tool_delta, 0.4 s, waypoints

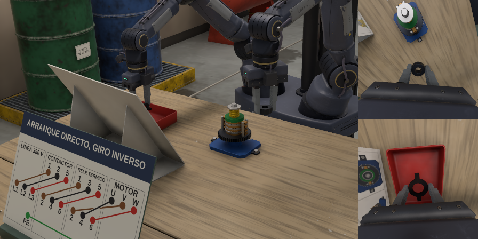R -170 689 1689, 0 100 0, 64 0 77, 53. L 199 584 1358, 0 100 0, 97 0 25, 35. Base. Camera 759, -2 41 91, 100 6 0

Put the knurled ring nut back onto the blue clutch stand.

R499500502500500500492 L561479498501499401490 B500500500
